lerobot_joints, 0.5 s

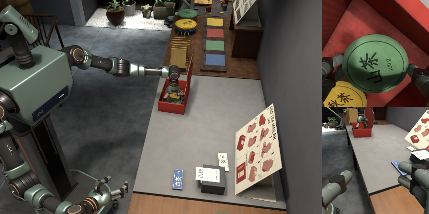R joints 28 16 77 88 -96 8, 565 -132 1028, 4 95 -31, 99 0 12, 69, tips 0 -44 146, 12 42 147, -12 42 146. L joints 23 48 51 43 -85 22, 449 645 832, 0 0 -100, -64 -77 0, 93, tips 0 56 146, 12 -54 147, -12 -54 147. Torso joints 750. Base. Camera 1055 -637 2054, -36 65 -67, 88 47 -1
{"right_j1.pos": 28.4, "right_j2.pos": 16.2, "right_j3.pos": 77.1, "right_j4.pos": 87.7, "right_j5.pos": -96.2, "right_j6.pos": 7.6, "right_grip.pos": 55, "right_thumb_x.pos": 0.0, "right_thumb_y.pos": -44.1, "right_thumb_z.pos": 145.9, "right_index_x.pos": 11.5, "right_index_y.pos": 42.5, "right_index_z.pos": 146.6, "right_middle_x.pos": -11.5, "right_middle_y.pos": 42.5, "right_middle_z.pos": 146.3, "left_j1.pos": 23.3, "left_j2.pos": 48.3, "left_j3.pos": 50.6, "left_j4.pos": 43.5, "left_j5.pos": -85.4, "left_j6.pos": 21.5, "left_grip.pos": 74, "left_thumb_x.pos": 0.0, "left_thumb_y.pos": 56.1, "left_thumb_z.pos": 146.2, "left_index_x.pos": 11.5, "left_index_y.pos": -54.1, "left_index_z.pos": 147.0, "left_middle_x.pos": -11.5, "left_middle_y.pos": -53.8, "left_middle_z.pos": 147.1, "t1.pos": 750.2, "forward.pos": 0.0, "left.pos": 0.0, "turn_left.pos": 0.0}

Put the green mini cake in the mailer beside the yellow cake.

{"right_j1.pos": 28.5, "right_j2.pos": 16.2, "right_j3.pos": 76.9, "right_j4.pos": 87.7, "right_j5.pos": -96.2, "right_j6.pos": 7.4, "right_grip.pos": 55, "right_thumb_x.pos": 0.0, "right_thumb_y.pos": -43.9, "right_thumb_z.pos": 145.9, "right_index_x.pos": 11.5, "right_index_y.pos": 42.4, "right_index_z.pos": 146.6, "right_middle_x.pos": -11.5, "right_middle_y.pos": 42.6, "right_middle_z.pos": 146.2, "left_j1.pos": 24.0, "left_j2.pos": 47.2, "left_j3.pos": 47.8, "left_j4.pos": 42.7, "left_j5.pos": -83.1, "left_j6.pos": 20.6, "left_grip.pos": 62, "left_thumb_x.pos": 0.0, "left_thumb_y.pos": 39.6, "left_thumb_z.pos": 146.7, "left_index_x.pos": 11.5, "left_index_y.pos": -42.5, "left_index_z.pos": 147.3, "left_middle_x.pos": -11.5, "left_middle_y.pos": -42.2, "left_middle_z.pos": 147.3, "t1.pos": 750.2, "forward.pos": 0.0, "left.pos": -0.1, "turn_left.pos": 0.0}
